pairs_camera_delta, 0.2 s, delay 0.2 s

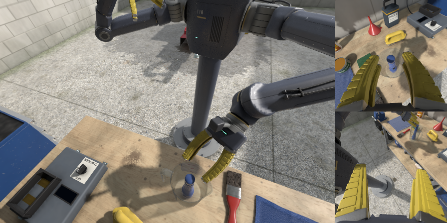R -77 -440 659, 53 85 7, -83 53 -16, 110. L 82 161 427, -61 78 14, -61 -57 55, 57. Camera 636, -5 -66 -75

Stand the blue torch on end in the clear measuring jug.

R: position x=+0 y=+0 z=+0 | L: position x=+40 y=-59 z=-18 rotation rx=+0.1 ry=-0.1 rz=-0.1 grip=+53
